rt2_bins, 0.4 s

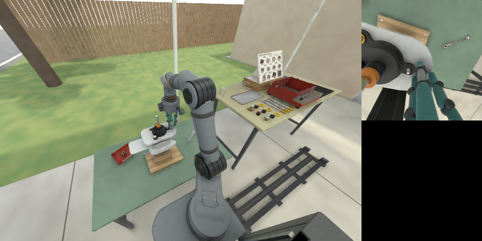R 540 -73 318, 1 0 -100, 86 -50 0, 28. Base. Camera 14 131 864, 66 -34 -67, -45 -89 0

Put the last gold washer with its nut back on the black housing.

0 128 128 124 128 128 128 200 128 128 128
